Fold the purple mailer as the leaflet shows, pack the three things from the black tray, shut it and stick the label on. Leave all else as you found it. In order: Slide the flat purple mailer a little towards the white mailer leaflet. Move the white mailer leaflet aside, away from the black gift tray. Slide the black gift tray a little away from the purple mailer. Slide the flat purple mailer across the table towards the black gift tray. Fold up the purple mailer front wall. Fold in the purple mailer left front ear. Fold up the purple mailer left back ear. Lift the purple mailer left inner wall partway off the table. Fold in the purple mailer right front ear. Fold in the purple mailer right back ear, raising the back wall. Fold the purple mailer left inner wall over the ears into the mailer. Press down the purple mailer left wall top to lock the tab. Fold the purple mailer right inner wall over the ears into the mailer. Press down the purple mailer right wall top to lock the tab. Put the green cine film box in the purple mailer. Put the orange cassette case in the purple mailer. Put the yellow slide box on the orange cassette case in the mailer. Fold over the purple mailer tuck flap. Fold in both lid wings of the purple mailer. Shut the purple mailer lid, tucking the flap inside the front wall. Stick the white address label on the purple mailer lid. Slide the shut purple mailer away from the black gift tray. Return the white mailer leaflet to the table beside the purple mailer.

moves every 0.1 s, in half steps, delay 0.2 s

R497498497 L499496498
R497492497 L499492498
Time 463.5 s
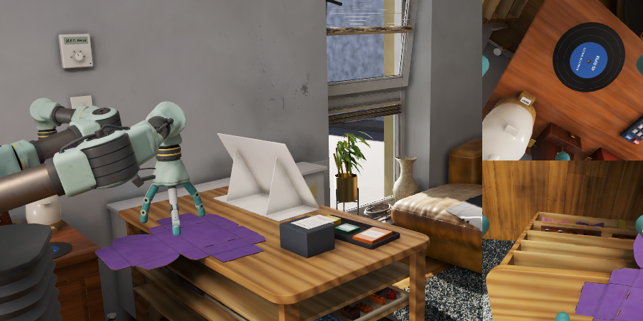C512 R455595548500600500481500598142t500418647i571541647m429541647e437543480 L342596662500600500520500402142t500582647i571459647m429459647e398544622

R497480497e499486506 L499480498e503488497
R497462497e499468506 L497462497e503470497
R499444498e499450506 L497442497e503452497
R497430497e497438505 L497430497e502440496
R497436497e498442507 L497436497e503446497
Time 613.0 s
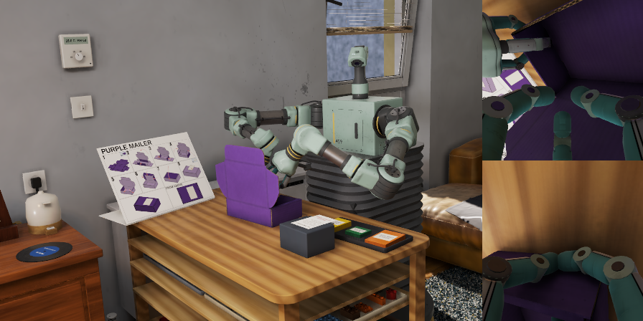C512 R501636720467591477594534500005t500489642i507498641m487505643e492567797 L518610688446571545552571452020t500518647i515491647m484491647e609603644

hold
hold
hold
hold
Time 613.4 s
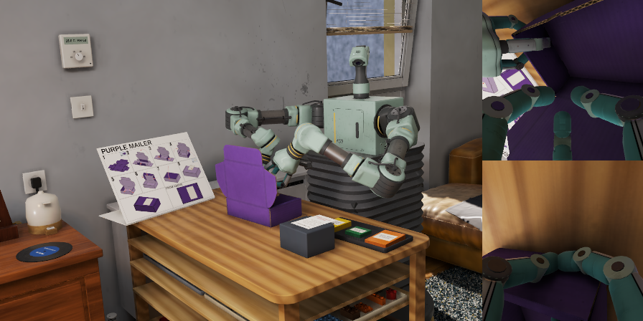C512 R501636721466591476594535500005t500489642i507498641m487505643e492567797 L519609689446571545552571452020t500518647i515491647m484491647e609603644

Ri483497488m519488487
L503500503
hold
hold
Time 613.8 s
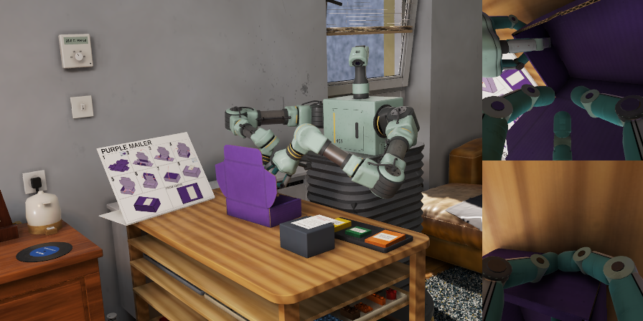C512 R501636721466591476594535500005t500489642i507498640m487505643e492567797 L519610689446571545552571452020t500518647i515491647m484491647e609603644

R525502495500508500500 L534504472499500498500t500506500i506497500m495497500
R546502490500516500500 L568508444496502495500t500514500i513492500m488493500
R561500486500522500500 L597510417487504487500t500522500i519489500m481489500
R558500486500520500500t500506497i487496491m514490491 L607510409479506478500t500523500i521488500m479488500
R539500491500514500500t500502499i495499497m505497497 L607510409473508473500
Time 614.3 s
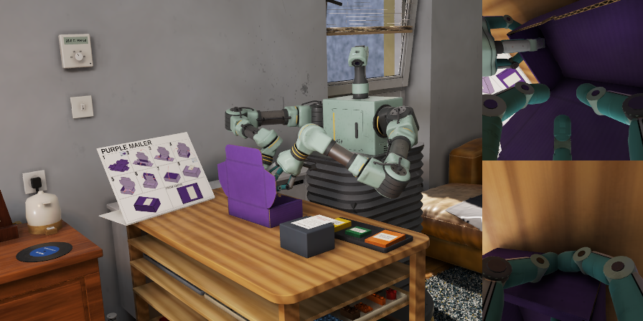C512 R505636720466591478594534496005t500489642i507498640m487505643e493568794 L524610684447572544553569451037t500527647i523487647m477487647e613603642

R520502496t500499500i501500500m500501500 L603510412472508469500t500508499
Rt500498500i502501500m499501500 L603512412470508467500
Rt500497500i503502500m498501500 L603512412470508467500
Rt500496500i503502500m497502500 L603510412469508469500
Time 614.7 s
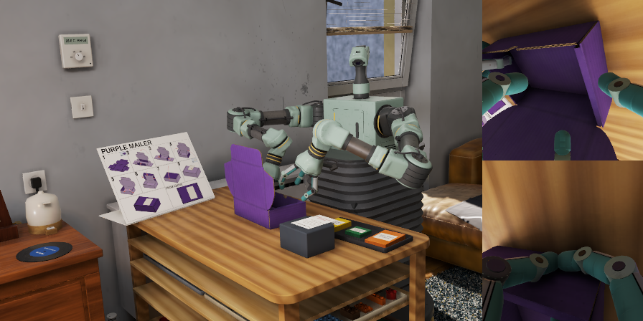C512 R511636718464591481593535488009t500488643i508499641m485506644e494567787 L544612667462586534560551438077t500547647i540477647m460477647e629591634

Rt500485503i515512504m489508502 L603510412469508469500
Ri515513505m489509502 L603510412469508469500
R500496503t500489503i512512504m493506502 L603512412470508467500
R500470503i507507502 L603514412470508467500
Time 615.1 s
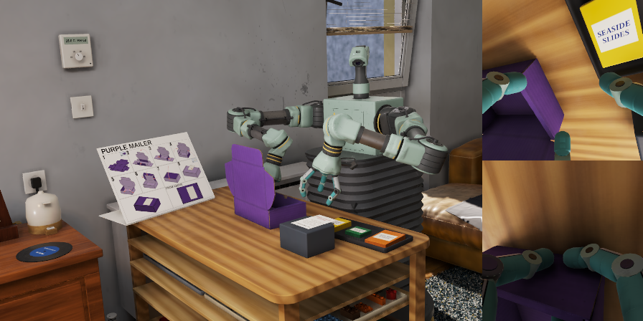C512 R511636718464591481593534488032t500475645i519508644m476512645e494567786 L561614651479596519564529429078t500547646i541477647m459476647e640581631

R500438503t500497501m500501501 L600518414472508469500
R501406502i502502501 L591536422477506475500
R499394506497498500500t500504500i498499501m503499500 L577554436483504483500
R493410516490482498500t500512500i491495501m510494500 L551554458490502490500
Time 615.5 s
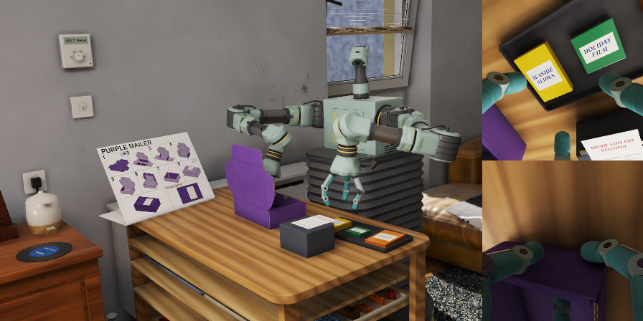C512 R511628718464591481593535488044t500470646i526514646m474515647e495562787 L577617636495600504564506423078t500547646i541477647m459476647e649574630

R485434528479464494500i490495500m510494500 L527540480
R475458539471448493500t500512500i489494500m510494500
R470468543464440491500t500505500i494497500
R468472542462438492500t500508497i489494495m510494495e498544670
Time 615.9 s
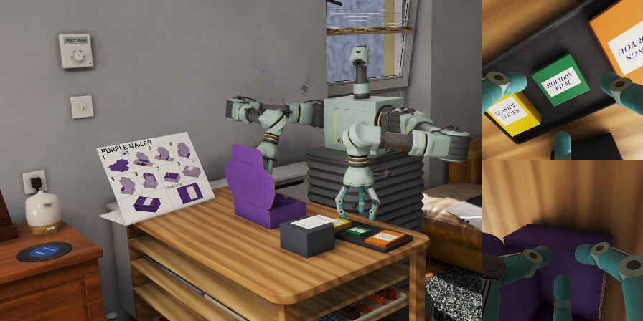C512 R509615721470590468595532500022t500482647i517510647m483510647e493558801 L584625630499600500563501422078t500547646i541477647m459476647e654576631

R467472538462436492500t500503500i497498500m503499500e511546660
R463472531462436492500t500503499i495497498m505498498
R461470525461436491500t500512493i485491490m515491490
R454470520461436491500t500501500i499499500m500499500
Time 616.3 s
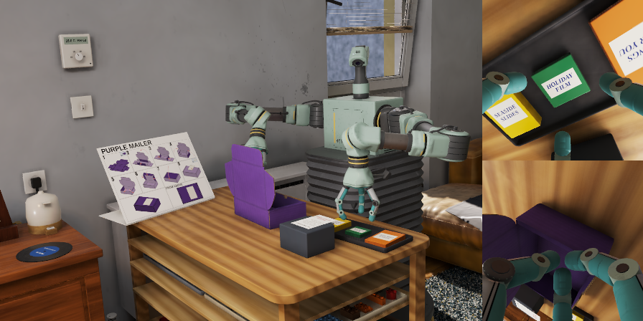C512 R505610726491582443591530528008t500488646i510506646m490506645e493566828 L584625631500600500563500422078t500547646i541477647m459476647e654576631

R452470514461436491500t500508496i489494493m510494494
R451470510461436491500t500497503i503502504m496502504
R451470507461436491500t500498502i502501502m498502502
R453472505460436492500t500499501i500501501m499501501
